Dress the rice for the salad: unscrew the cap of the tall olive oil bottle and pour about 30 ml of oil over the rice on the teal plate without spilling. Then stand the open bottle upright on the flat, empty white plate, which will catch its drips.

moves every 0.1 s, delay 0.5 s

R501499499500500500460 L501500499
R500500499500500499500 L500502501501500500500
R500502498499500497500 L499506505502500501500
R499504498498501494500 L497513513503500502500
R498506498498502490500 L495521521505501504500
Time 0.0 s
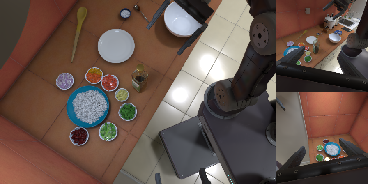C577 R520659328438550439423477559110e577610309 L529661232489550586599506510110e594612196

R497510498497503486500 L493531529507500504500
R496513497496504482500 L491538535509499504500
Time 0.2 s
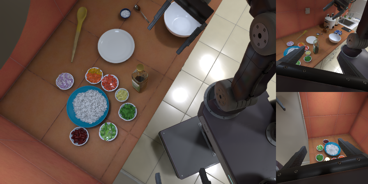C577 R520659328438550439423477559088e577610309 L529661232489550586599506510110e594612196

R494516497497505477500 L490542539508498504500
R493519497499507473500 L490543540507497503500
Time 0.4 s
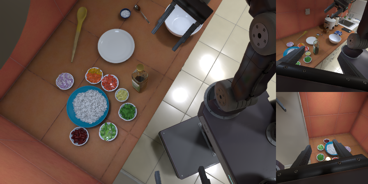C577 R520660327440551439422480560070e576610309 L528663234488548587599507510110e594612196

R494521497500509472500 L490544540506497501500
R494522497502510472500 L490545539505496500500
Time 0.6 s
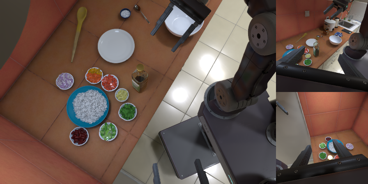C577 R519662327443555439422488561070e576610309 L527668240488544589599509509110e592613197

R493523497505511473500 L490545539503495499500
R493524498508513474500 L490545539501495498500
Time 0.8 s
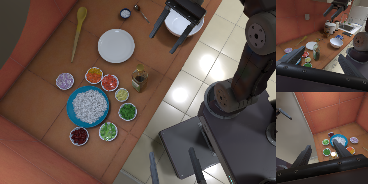C577 R518665327450561439423501564070e574611310 L525677248486538591599511511110e587615197

R493524499511514476500 L491546540499495497500
R492524499514515478500 L491546540498494496500
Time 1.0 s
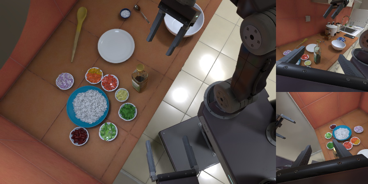C577 R517669326461570441429517568070e572611310 L523686257483533593598512513110e581618199

R491524499517516481500 L491546539496494496500
R490524499518517485500 L491547539494495495500
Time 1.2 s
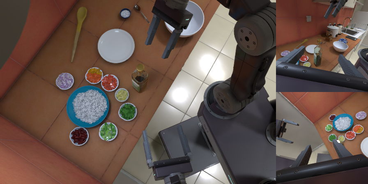C577 R515674326472578445439530573070e569612311 L520696266481530593598511516110e573623202

R490522500518516490500 L491547539492495495500
R491520500517514494500 L491546538491496495500
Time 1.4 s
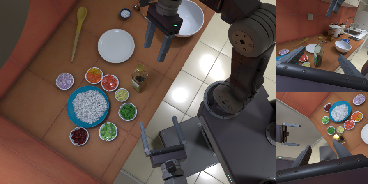C577 R513680326483586452452535581070e566612310 L518706274479530593598509519110e566629207

R492517500515512497500 L492542535491496495500
R494513500512509500500 L494536530491497495500
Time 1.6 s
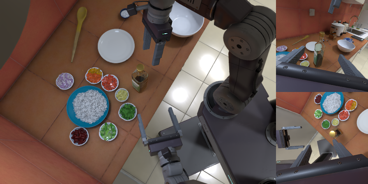C577 R511686326493593463467533589070e563612309 L516716283476533591597507523110e561635213

R496509500508506501500 L496526521492498496500
R498505499505504501500 L497516513495498498500
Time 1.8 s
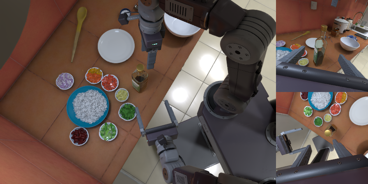C577 R509691326499597477482523596070e561612306 L514726292475538589597504525110e558641221

R500502499503502501500 L499508507
R501500499501501501500 L500502502499499500500
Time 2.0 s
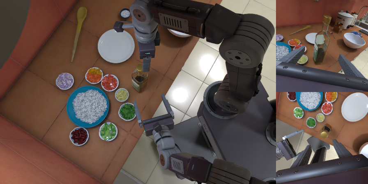C577 R506695326501599489492511599070e560612304 L512736300475545586596502527110e557648228

hold
hold
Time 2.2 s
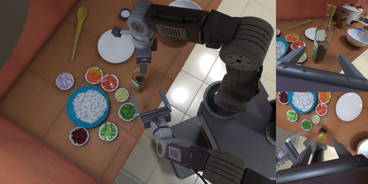C577 R505698326501600497497503600070e560612302 L511744306476551582596500528110e557653234

R501499499 L501499500
hold
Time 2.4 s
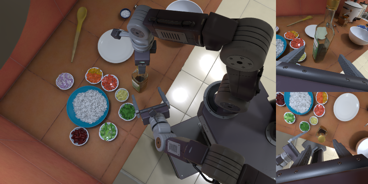C577 R504699326500600500500500600070e559612301 L510747308475554581596500530110e557656237

hold
R502498498 L502499499
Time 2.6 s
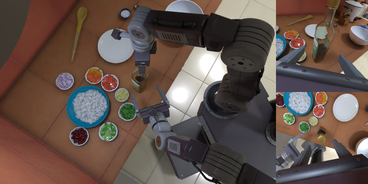C577 R504699326500600500501500600070e560612301 L510747308475554580595500530110e557656237

hold
hold
R502499499
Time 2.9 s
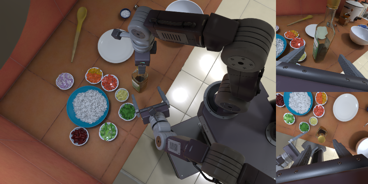C577 R504699326500600500501500600070e560612301 L510747309475554580595500530110e557656237

hold
R501500499 L501499500
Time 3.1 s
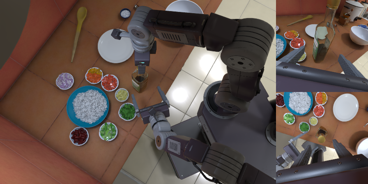C577 R504699326500600500501500600070e560612301 L510747309475554580595500530110e557656237

R501502499 L500502504
R501506499 L498507509
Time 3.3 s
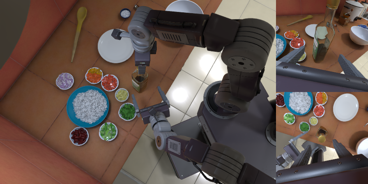C577 R504699326500600500501500600070e560612301 L510747309475554580595500530110e557656237

R501512499 L494514518501501501500
R500517499 L491519526502500501500
R499523499 L489523531503500501500
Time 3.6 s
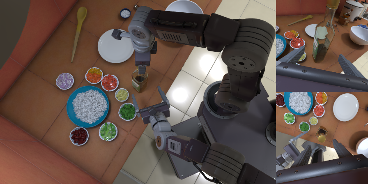C577 R505699326500600500501500600070e560612301 L510747309475554580595500530110e557656237

R499525499 L489524532
R500523498 L491521528502499501500
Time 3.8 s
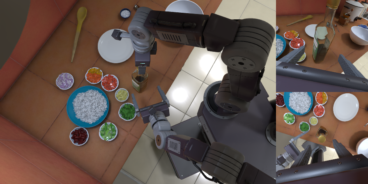C577 R505700326500600500501500600070e560612301 L510748310475554580595500530110e557657238

R500519498 L493516522502499501500
R501512498 L495511514
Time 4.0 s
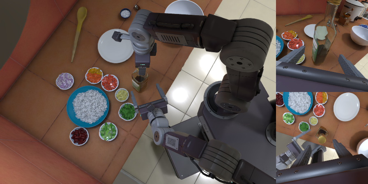C577 R505703326500600500501500600070e559612301 L508751315475554581596500529110e557661240

R502507498 L498506509
R501502499 L500502504
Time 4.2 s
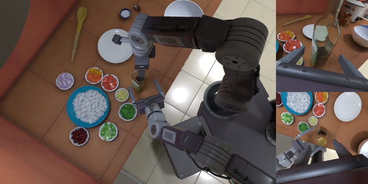C577 R504709326500600500501500600070e557613302 L505757322475552582596500529110e557670243

L500500501
hold
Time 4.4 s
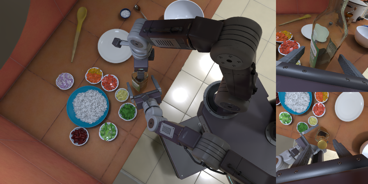C577 R503714326500600500501500600070e555614303 L503761328475551582596500529110e557679245

hold
hold
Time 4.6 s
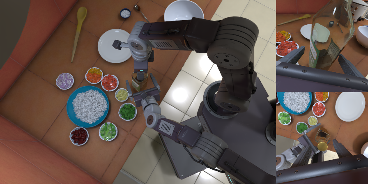C577 R504716325500600500501500600070e554614303 L502764330475551582596500529110e558686246

hold
L502498498
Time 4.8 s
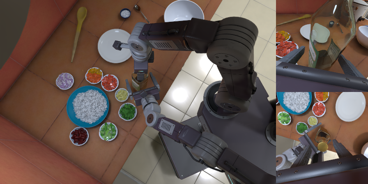C577 R503717325500600500501500600070e553615303 L502764331474550582595500530110e559688247

hold
L501499498
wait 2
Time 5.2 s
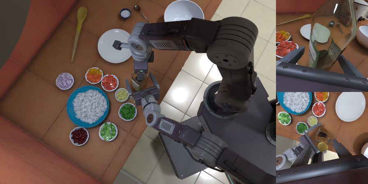C577 R503717325500600500501500600070e553615303 L502764331474550582595500530110e559688247

R501499499500500500460 L502499499501500500460
R501499499500500500460 L502499499501500500460
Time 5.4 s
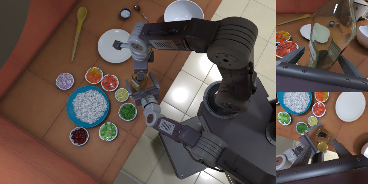C577 R503717325500600500501500600070e553615303 L502764331474550582595500530110e559688247

R502499499500500500460 L501499499500500500460
R502499499500500500460 L501498499500500500460
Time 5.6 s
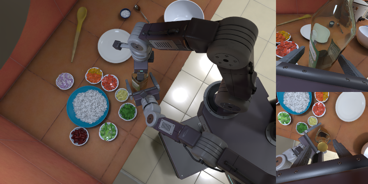C577 R503717325500600500501500600070e553615303 L502764331474550582595500530110e559688246

R501499499500500500468 L502499500500500500460
L501498500500500500490
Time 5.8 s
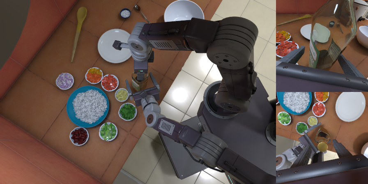C577 R503717325500600500501500600070e553615303 L502764331474550582595500530110e559688246

L502498499500500500490
L502498499500500501490
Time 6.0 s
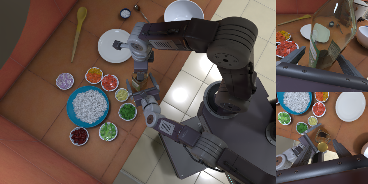C577 R503717325500600500501500600057e553615303 L502764331474550583595500530090e558688246

hold
hold
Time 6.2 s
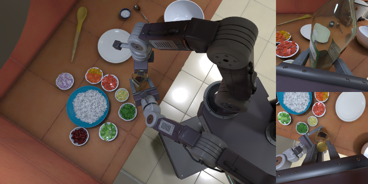C577 R504717325500600500501500600032e553615303 L502764331474550583595500530070e558688246

L501498500
R501499499500493500500
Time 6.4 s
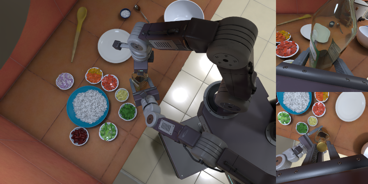C577 R503717325500600500501500600032e553615303 L502764331474550583595500530070e558688246

R501499499500482500500
R501499499500468501500
